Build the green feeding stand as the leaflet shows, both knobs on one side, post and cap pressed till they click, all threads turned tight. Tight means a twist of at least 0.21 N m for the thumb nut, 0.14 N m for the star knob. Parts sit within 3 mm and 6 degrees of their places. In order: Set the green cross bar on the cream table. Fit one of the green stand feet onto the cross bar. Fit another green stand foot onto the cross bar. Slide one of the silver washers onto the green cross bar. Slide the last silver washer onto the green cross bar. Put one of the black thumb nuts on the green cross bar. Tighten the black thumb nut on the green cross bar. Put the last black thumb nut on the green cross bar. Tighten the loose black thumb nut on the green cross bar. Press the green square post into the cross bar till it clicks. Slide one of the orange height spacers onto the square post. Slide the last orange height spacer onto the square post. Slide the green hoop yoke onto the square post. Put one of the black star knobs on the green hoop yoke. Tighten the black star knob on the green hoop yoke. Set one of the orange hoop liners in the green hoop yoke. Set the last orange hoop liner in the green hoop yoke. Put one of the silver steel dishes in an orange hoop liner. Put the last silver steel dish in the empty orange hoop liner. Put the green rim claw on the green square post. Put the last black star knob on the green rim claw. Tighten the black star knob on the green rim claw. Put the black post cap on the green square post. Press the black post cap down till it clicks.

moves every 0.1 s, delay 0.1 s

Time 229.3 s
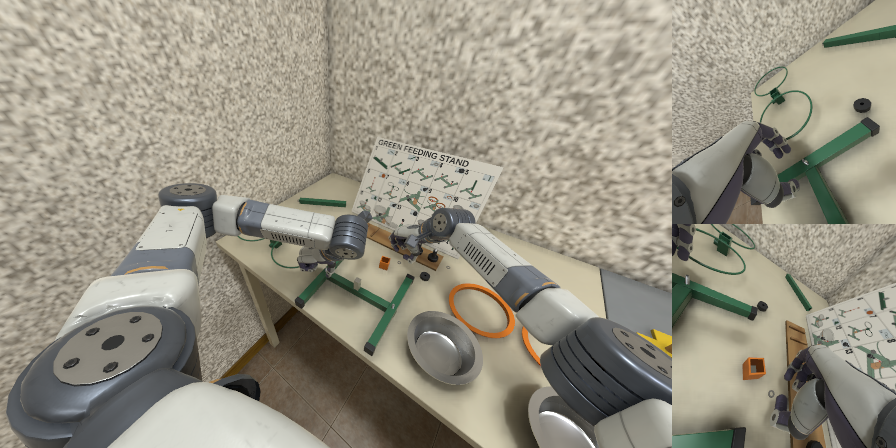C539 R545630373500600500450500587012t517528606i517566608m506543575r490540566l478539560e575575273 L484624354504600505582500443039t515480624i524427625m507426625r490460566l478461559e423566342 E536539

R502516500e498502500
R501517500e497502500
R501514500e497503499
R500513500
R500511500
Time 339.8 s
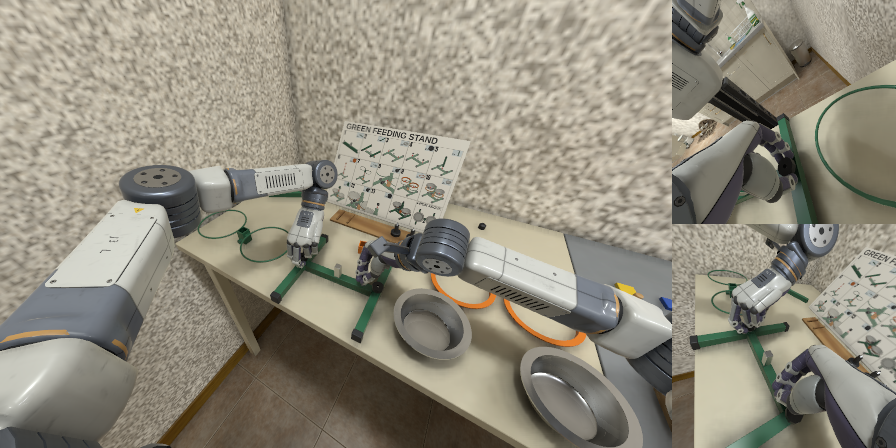C538 R511608334467594491474500596000t515541624i524550625m506550625r490541561l479540555e607576278 L472612356500600499533501595021t515473625i524438625m506437625r490457556l478458551e425550328 E514539

R500509501 L500502500501495501500t500503500i500497500m500497500
R500509500 L500502500501478501500t500504500i500495500m500495500e490500498
R500509500 L500500500501460501500t500507500i500490500m500491500r500500503l500501501
R500509500 L499499501500452501500t500504500m500493500r500501504l501502505e470502491
R499509500 L499500500500451500500r501504505l501501504
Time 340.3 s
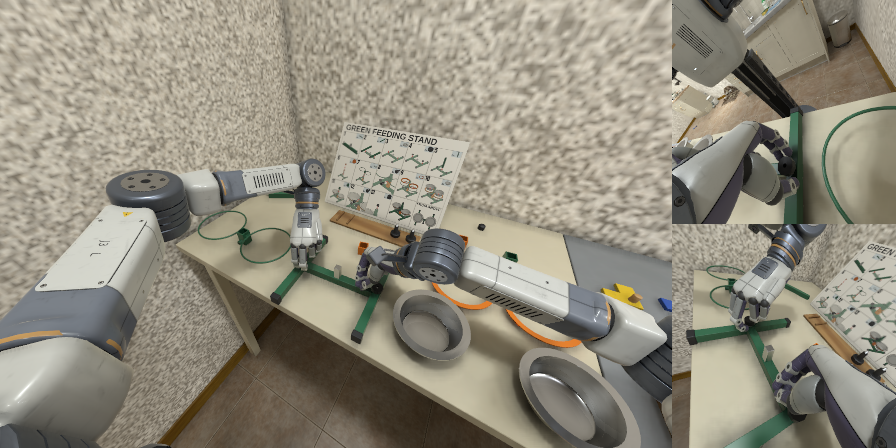C538 R511613335467594491474500596000t515541624i524550625m506550625r490541561l479540555e607579276 L473613356498600500482500598036t515480625i524429625m506428625r490458559l478460552e417552326 E514539

R500508500 L500499500501450500500r500502505l501501506e460498485
R501509499 L500499500501449500500r500500504
L500499501501450500500r500499503l500501504
L500500501500451500500r500500502l500500502e460496476
L500500502501451500500r500500502
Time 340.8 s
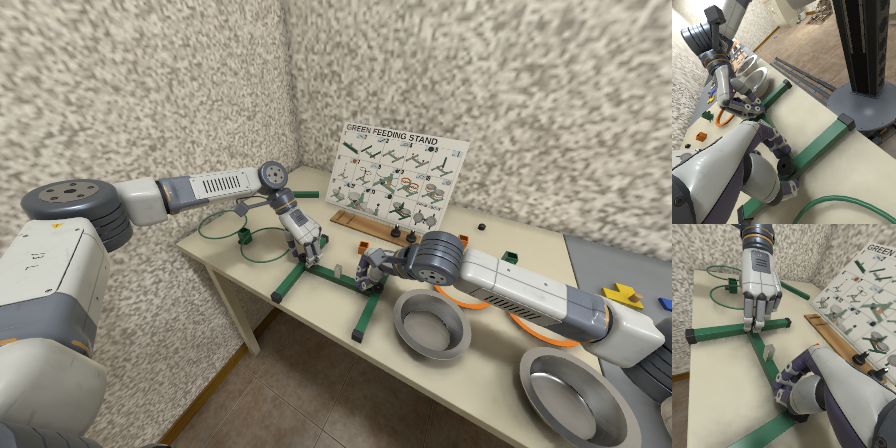C538 R511613335467594492474499596000t515541625i524550625m506548623r490541561l479540555e607579277 L473613356498600499410499544038t515480625i524427625m506427625r490459565l478461559e396551317 E514539

L500499501501451500500e469487476
L500499501501455499500
R501508499 L501499501501460499500e485482485
L501500501501464500500
Rt501503498m500500501 L501500501500467500500
